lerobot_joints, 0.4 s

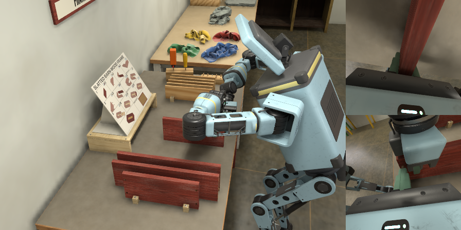R joints 113 27 -100 117 108 -26 -35, 348 102 117, -24 83 -51, 96 28 0, 0. L joints 123 42 -99 131 -93 83 105, 374 149 78, 0 -1 -100, 27 -96 1, 19. Torso joints 365. Base. Camera -166 1460 1117, 43 -72 -55, -87 -49 -3
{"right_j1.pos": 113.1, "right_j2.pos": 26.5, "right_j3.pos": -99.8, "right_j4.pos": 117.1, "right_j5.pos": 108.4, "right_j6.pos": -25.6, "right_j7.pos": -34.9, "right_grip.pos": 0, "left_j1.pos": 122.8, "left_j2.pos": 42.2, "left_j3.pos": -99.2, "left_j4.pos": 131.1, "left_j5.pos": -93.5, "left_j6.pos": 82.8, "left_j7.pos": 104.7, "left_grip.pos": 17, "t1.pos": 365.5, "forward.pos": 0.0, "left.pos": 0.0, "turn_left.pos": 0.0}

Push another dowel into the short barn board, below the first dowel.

{"right_j1.pos": 114.7, "right_j2.pos": 34.7, "right_j3.pos": -98.6, "right_j4.pos": 118.2, "right_j5.pos": 112.5, "right_j6.pos": -34.3, "right_j7.pos": -40.8, "right_grip.pos": 18, "left_j1.pos": 122.7, "left_j2.pos": 43.0, "left_j3.pos": -99.3, "left_j4.pos": 131.5, "left_j5.pos": -93.6, "left_j6.pos": 82.9, "left_j7.pos": 105.2, "left_grip.pos": 0, "t1.pos": 365.9, "forward.pos": 0.0, "left.pos": 0.1, "turn_left.pos": 0.0}
